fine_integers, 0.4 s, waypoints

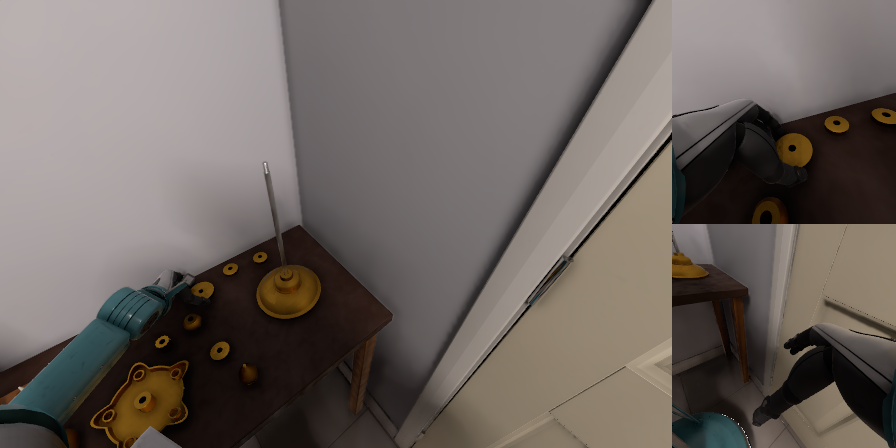R 225 -197 13, 0 52 -86, 100 0 0, 96, tips 15 -12 123, 21 106 124, 4 106 125. L 385 506 17, 47 -17 -87, -34 -94 0, 41, tips 15 -9 125, 15 -85 126, 6 -44 74. Base. Head 24 42. Camera 155 34 602, 68 30 -67, 41 -91 0
22505,-19666,1303,-19183,-19136,-5333,9600,1503,-1200,12308,2122,10562,12426,404,10631,12533,38466,50593,1707,29037,-5130,7804,4086,1516,-852,12462,1492,-8492,12567,627,-4384,7425,0,0,0,4183,7344

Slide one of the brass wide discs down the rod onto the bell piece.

22503,-19667,1300,-19182,-19136,-5333,9600,1500,-1198,12309,2123,10560,12426,403,10630,12534,38690,50583,1307,29040,-5123,7807,4144,1514,-765,12435,1524,-8548,12538,629,-4388,7444,-7,14,2,4181,7345
